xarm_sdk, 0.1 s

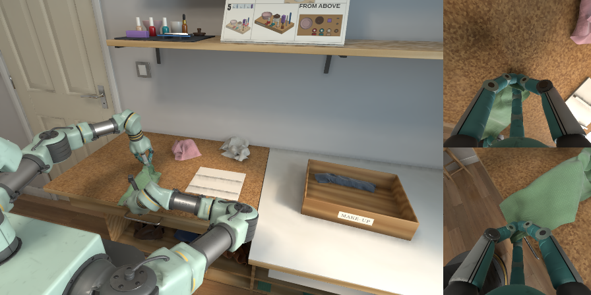R 475 90 19, 39 67 -64, 59 -71 -38, 0, tips 0 -4 148, 6 4 148, -10 7 149. L 708 155 62, 23 -6 -97, 89 -40 24, 0, tips 0 6 147, 6 -3 148, -9 -6 149. Base. Camera -141 -421 666, 85 22 -47, 25 -97 1
right.set_servo_cartesian([474.8, 90.0, 18.8, -148.9, -41.8, 17.8])
right.set_gripper_position(0)
right.move_thumb(0.0, -4.4, 148.2)
right.move_index(6.2, 4.1, 148.4)
right.move_middle(-9.7, 7.2, 149.2)
left.set_servo_cartesian([708.3, 154.6, 61.6, 166.2, -2.3, 66.4])
left.set_gripper_position(0)
left.move_thumb(0.0, 5.8, 147.3)
left.move_index(6.0, -2.9, 147.6)
left.move_middle(-9.5, -6.0, 148.7)
base.move(0.0, 0.0, 0.0)

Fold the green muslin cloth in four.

right.set_servo_cartesian([475.0, 89.8, 18.4, -148.9, -41.7, 17.8])
right.set_gripper_position(43)
right.move_thumb(0.0, 11.2, 140.2)
right.move_index(-11.6, -6.2, 136.6)
right.move_middle(10.0, -6.2, 137.0)
left.set_servo_cartesian([710.2, 157.8, 44.0, 166.2, -2.3, 66.5])
left.set_gripper_position(28)
left.move_thumb(0.0, -8.0, 139.7)
left.move_index(-10.2, 5.6, 136.6)
left.move_middle(9.9, 6.1, 136.2)
base.move(-0.1, 0.0, 0.0)
